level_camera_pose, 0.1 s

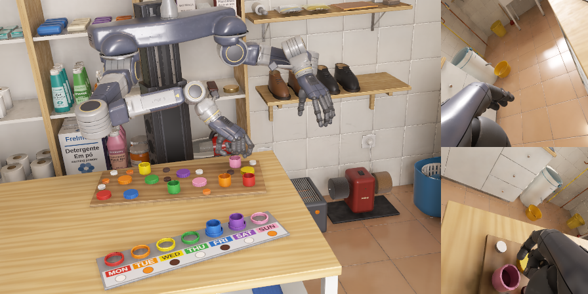R 0 651 1392, 0 100 0, 93 0 -36, 33, tips 15 14 111, 16 80 112, 6 44 74, -10 41 66, -21 39 60. L 253 579 1498, 0 100 0, -47 0 89, 96, tips 15 12 123, 21 -106 124, 4 -106 125, -13 -107 122, -28 -104 102. Base. Camera 691, -3 40 91, 100 7 0
R500663598500600500593500464033t500500500i500500500m500500500r500500500l500500500 L563645625500600500453500589096t500500500i500500500m500500500r500500500l500500500 B500500500

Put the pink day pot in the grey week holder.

R500667598500600500593500464018t502510495i501489496r500500499
